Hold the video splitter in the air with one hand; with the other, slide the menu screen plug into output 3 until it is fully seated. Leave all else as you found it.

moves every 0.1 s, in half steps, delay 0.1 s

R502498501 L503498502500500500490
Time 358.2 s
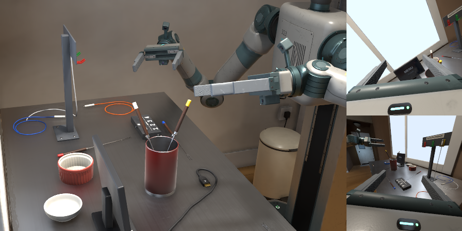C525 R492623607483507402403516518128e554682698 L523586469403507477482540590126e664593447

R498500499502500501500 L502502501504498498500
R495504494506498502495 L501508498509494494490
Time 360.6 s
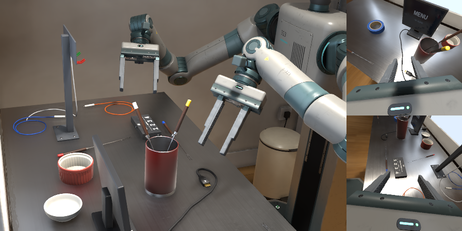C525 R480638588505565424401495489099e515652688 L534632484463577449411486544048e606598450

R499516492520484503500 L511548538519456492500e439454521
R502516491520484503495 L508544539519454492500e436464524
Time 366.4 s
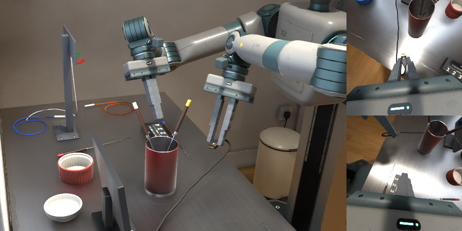C525 R501638534529584455416501446000e502623636 L538639509476590464416499554019e592567459

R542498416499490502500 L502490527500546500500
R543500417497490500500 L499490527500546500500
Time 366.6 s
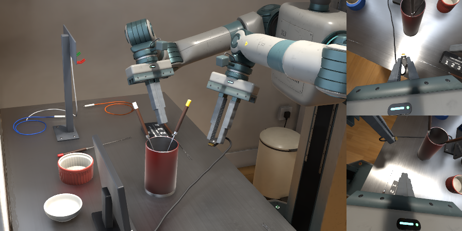C525 R505638527531584456417501444000e504622630 L538639511472590467424500564019e594567458

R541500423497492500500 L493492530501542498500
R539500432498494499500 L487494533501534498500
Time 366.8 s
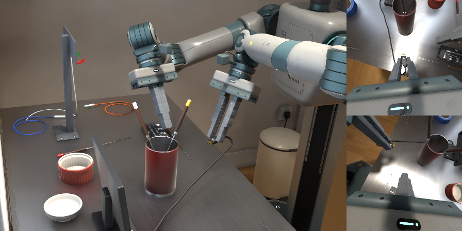C525 R509639519532584456419500441000e506620624 L538638513468590472434500575019e596567457

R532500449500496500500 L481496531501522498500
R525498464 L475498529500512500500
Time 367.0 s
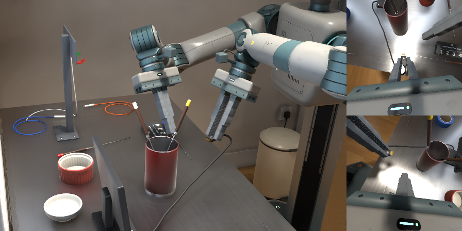C525 R511639515533584457420501440000e508619619 L536638515466590474438500579019e595567457

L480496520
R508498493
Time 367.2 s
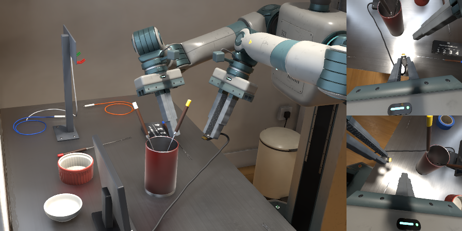C525 R512639513533584457420501440000e509618617 L534638516466590474440500580019e593567458

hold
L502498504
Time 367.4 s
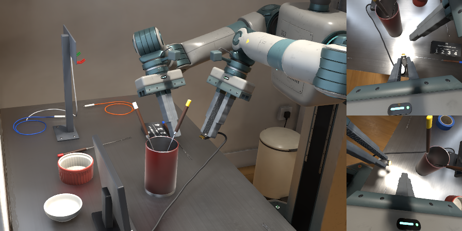C525 R512639513533584457420501440000e509618617 L534638517466590474440500580019e593567458

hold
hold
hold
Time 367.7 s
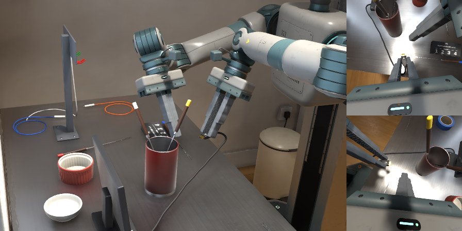C525 R512639513533584457420501440000e509618617 L534638517465590475441500580019e593567458

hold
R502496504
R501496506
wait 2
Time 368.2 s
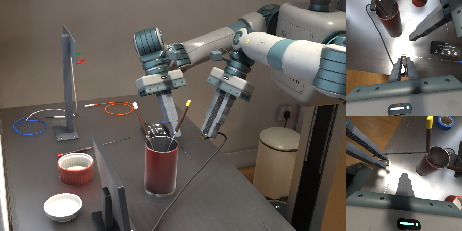C525 R512639513533584457420501440000e509618617 L534638517465590475441500580019e592567458

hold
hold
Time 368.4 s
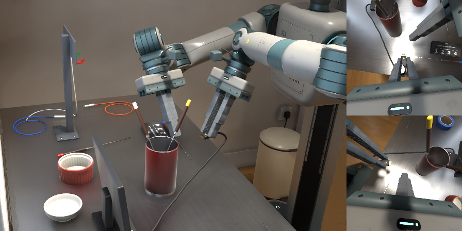C525 R512639513533584457420501440000e509618617 L534638517465590475441500580019e592567458

R495498526500502500518
R484498553500504500535
R470498588500506500500
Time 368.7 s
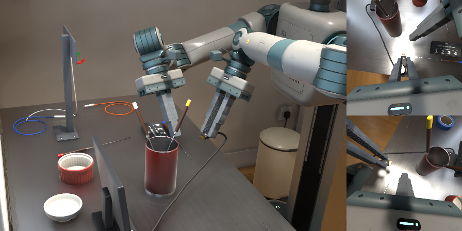C525 R512639514533584457420501441024e508619620 L534638517465590475441500580019e592567458

R461500614500508500518e473534595
R456500630500510500500e473536608
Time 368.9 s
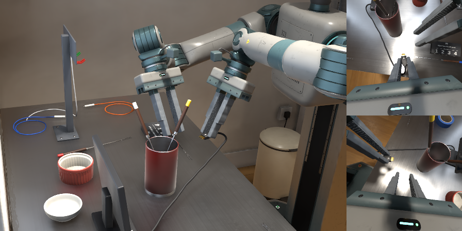C525 R509639521532584456418500442049e505622627 L534638517465590475441500580019e592567458

R454502636500510500517e477536613
R453506638500512500500
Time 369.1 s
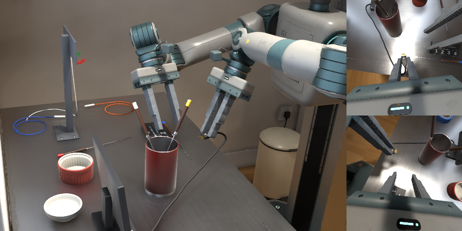C525 R506639532530584455417500445067e503625636 L533638517465590475441500580019e592567458

R453510638502512501518
R453514638500516500500
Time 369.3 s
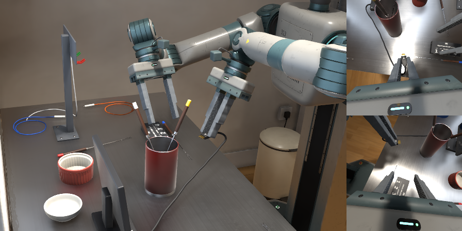C525 R502640542528584454415500447084e501627646 L534638517465590475441500580019e593567458

R452516635501518498500
R457524623501520498500
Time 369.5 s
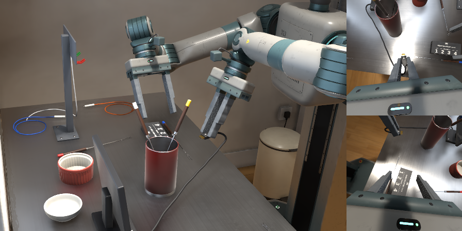C525 R497641556525584452412499453088e501630657 L534638517465590475441500580019e593567458

R461530606500520500500e513534598
R474536573500520500500
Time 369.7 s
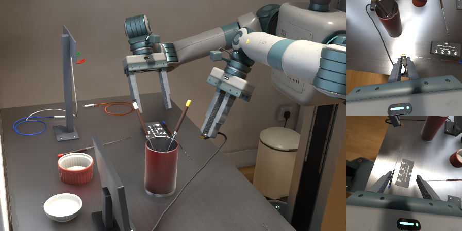C525 R493643565523584451409500458088e501632666 L534638517465590475441500580019e593567458

R483534545500518500500
R493524522
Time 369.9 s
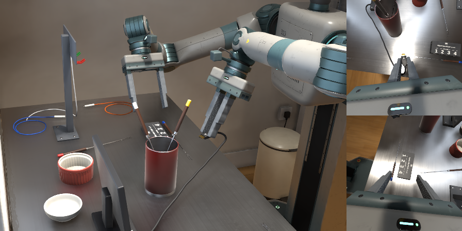C525 R491646569520584449408499462088e503635671 L534638517465590475441500580019e593567458

hold
R502502504500502500500
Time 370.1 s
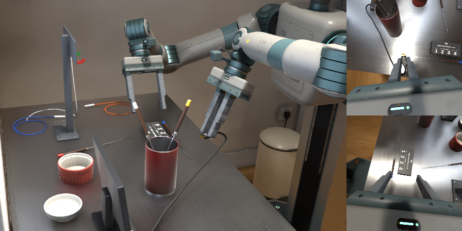C525 R491648571519584449406500465088e504636673 L534638517465590475441500580019e593567458

hold
R502498501
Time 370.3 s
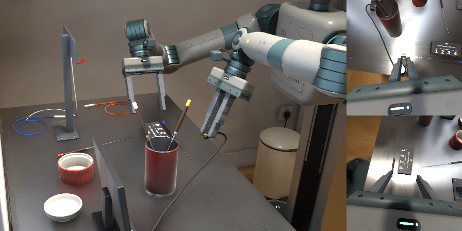C525 R491648571519584449406500465088e504636673 L534638517465590475441500580019e593567458

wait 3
R502498501
hold
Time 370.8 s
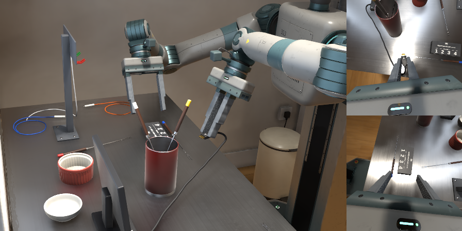C525 R491648570519584449406500465088e504636673 L534638517465590475441500580019e593567458

R500498500
hold
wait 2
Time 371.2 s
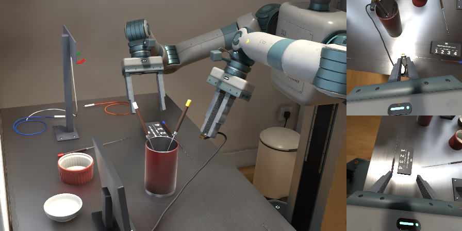C525 R490648570519584449406500465088e504636672 L534638517465590475441500580019e593567458

R506514489500500500481
R510532477
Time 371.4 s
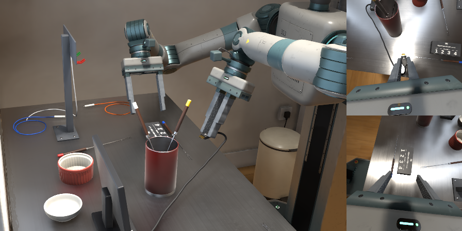C525 R490648570519584449406500465086e504636672 L534638517465590475441500580019e593567458

R513548470
R514550468
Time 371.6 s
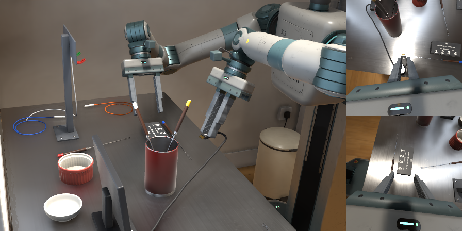C525 R491651568519584449406500465069e504638671 L534638517465590474441500580019e593567458

R512542474
R509532482
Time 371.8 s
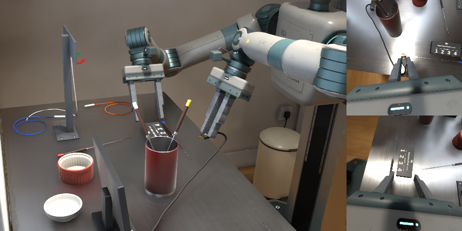C525 R492656565519584449406500465069e505640669 L534638517465590475441500580019e593567458

R506518489
hold
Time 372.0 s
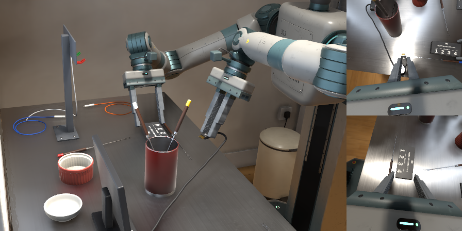C525 R493659564519584449406500465069e506641669 L534638517465590475441500580019e593567458

R503500500
R503498502500500500460
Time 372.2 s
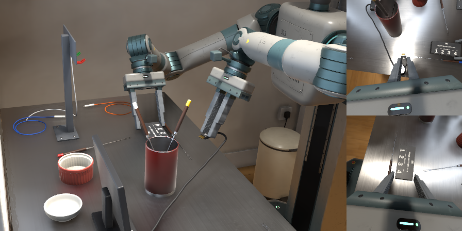C525 R493659563519584449406500465069e506642668 L534638517465590475441500580019e593567458

R503498502500500500460
R502498501500500500460
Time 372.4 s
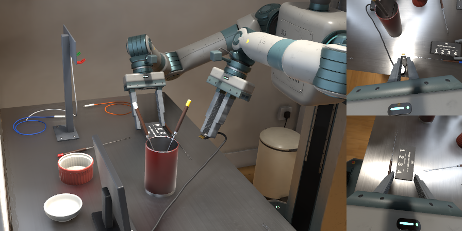C525 R493659563519584449406500465059e506642668 L534638517465590475441500580019e593567458

R502498501499500502490
R502496501499500502490
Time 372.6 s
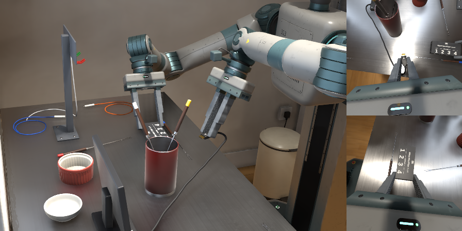C525 R493659563519584449406500465060e506642668 L534638517465590475441500580019e593567458

R502486501500500500490
R501470498
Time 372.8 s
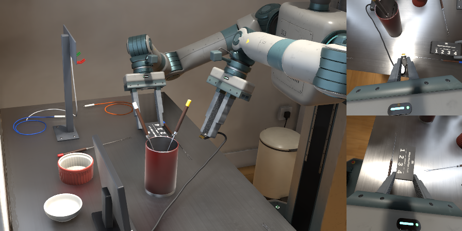C525 R493659563519584449406500465060e506642668 L533638517465590475441500580019e593567458

R504444488
R509422474498496499500
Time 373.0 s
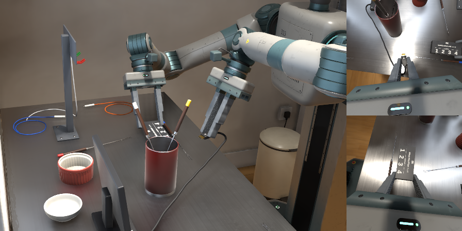C525 R493654562519584449406500465060e505639667 L533638517465590474440500580019e593567458

R516412449497490500500
R524414425497484500500
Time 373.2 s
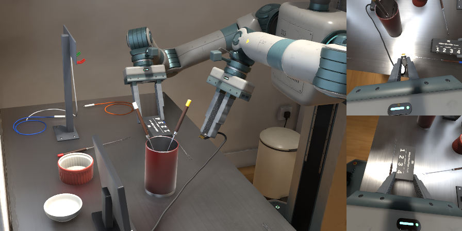C525 R494649560520584449407500464060e503635663 L534638517465590474440500580019e593567458

R531430403499480502500e488448387
R538446388499480502500
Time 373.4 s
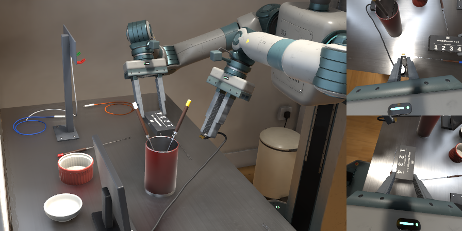C525 R496643552523584451409500459060e501631655 L534638517465590474440500580019e593567458

R541464380497480500500
R544476380497480500500
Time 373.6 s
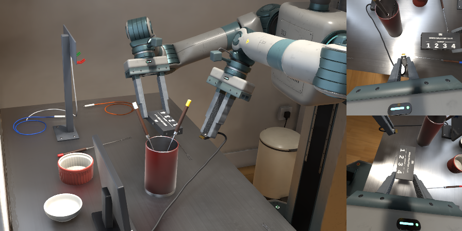C525 R500639540526584452412500452060e502627645 L534638517466590474440500580019e593567458

R547488380497480500500
R549492384497480500500
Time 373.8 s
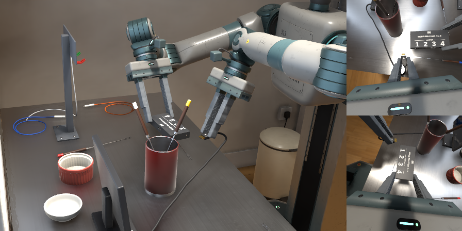C525 R502638533528584454414500448060e503624636 L534638517466590474440500580019e592567458

R550498392499482502500
R550498405497486500500e533480404
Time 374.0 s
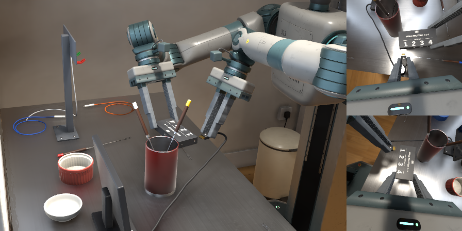C525 R507638521531584456418500442060e505621627 L534638517466590474440500580019e592567458

R543500427
R535500451497496500500
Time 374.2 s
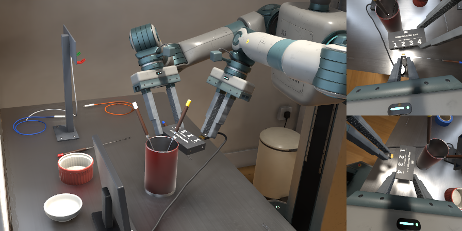C525 R511639515532584456420500441060e508620620 L534638517466590474440500580019e592567458

R519498475
hold
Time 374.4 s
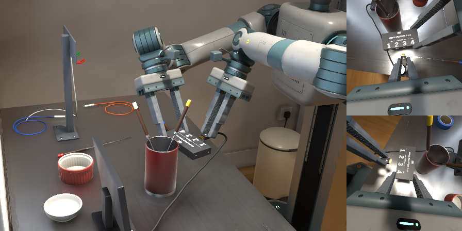C525 R512639513532584456420500440060e509619617 L534638517466590474440500580019e592567458

hold
hold
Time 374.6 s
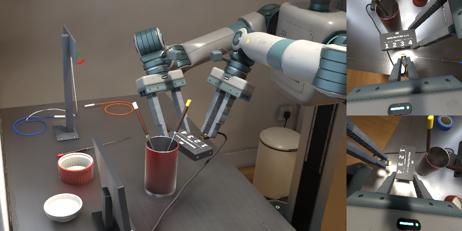C525 R512639513532584456420499440060e509619617 L534638517466590474440500580019e592567458

L494496501503502500500
L486496495504502501500
L482496491
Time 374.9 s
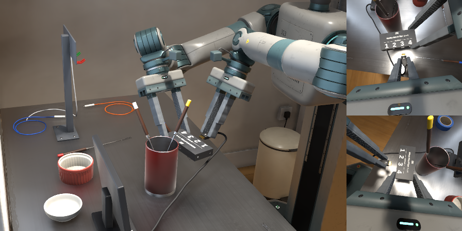C525 R512639513532584456420499440060e509619617 L533638517465590475441500580019e593567458

L480496490
L484496491
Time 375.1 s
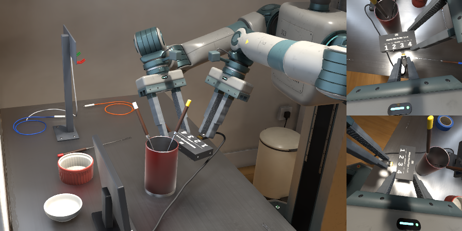C525 R512639513532584456420499440060e509619617 L531638516465591476441498581019e594568457

L488496493
L491498496499502502500
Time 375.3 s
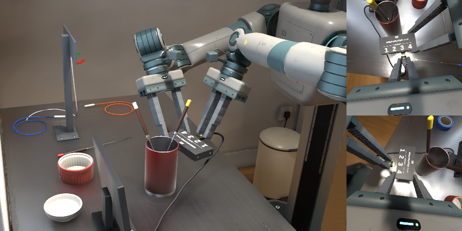C525 R512639513532584456420499440060e509619617 L530638515465591477441498581019e594568457

L491498496
L492498494499502502500
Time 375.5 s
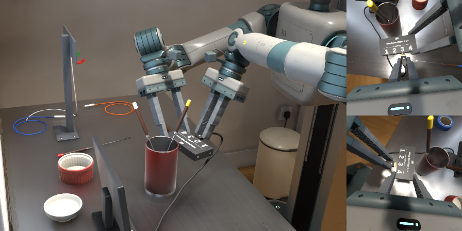C525 R512639513532584456420499440060e509619617 L529638514465591477441498581019e595568457

L489498492498502503500
L486498489496504505500
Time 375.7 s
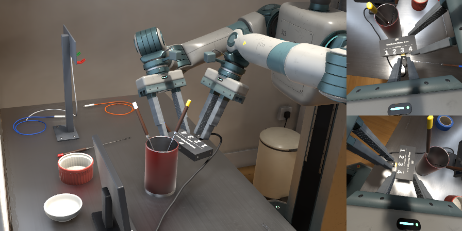C525 R512639513532584456419499441060e509619617 L528638513464590477442498581019e595569457

L481498488496504505500
L478498486496504505500
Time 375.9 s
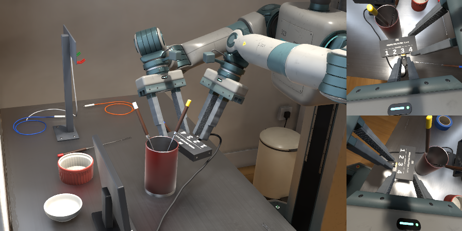C525 R512639512531584455419499442060e509619617 L528638513463590477443498582019e595569456

L478498483496502505500
L478498483495502506500
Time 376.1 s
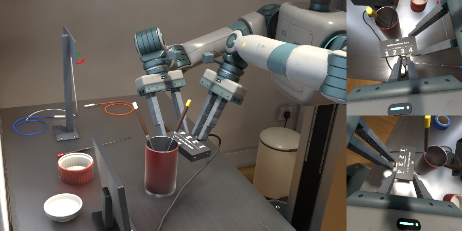C525 R511639512530584454418498443060e509620618 L526638512463590477444498583019e596569456

L478498483494502508500
hold
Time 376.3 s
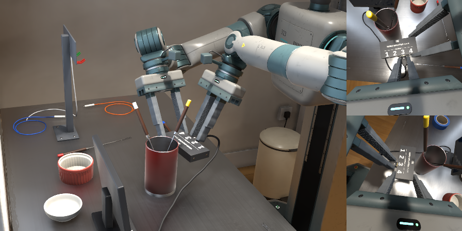C525 R511639512529584454418498443060e509620618 L525638511462590477445498583019e596570456

hold
L496494499499496502500
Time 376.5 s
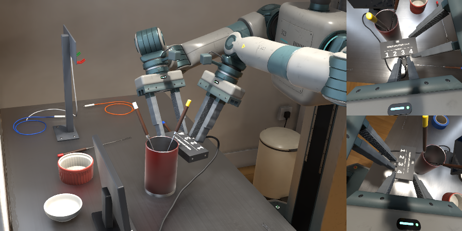C525 R510639512529584454417497444060e509620618 L525638510462589477446498584019e596570456

L507494508501492498500e492494504
L513492515502490497500e491486506
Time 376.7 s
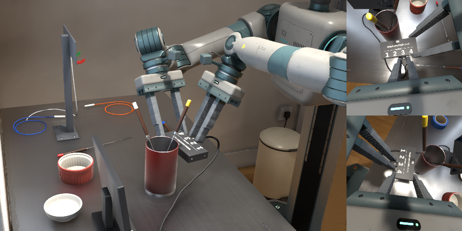C525 R511639512530584454418498443060e509620618 L526638511463590477444499583019e596570456

L517494518504490495500
L513494515
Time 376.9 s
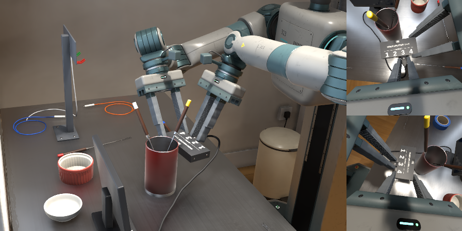C525 R512639513531584455419499441060e509619617 L526638512464590476443499582019e595568457

hold
R502498501500500500500
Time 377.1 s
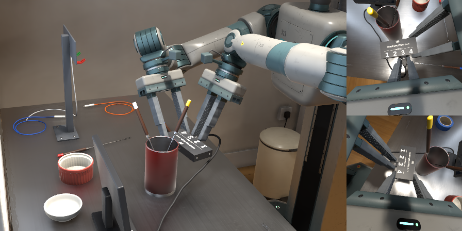C525 R513639513533584456420500440060e509619617 L527638512465591476441499581019e595568457

hold
hold
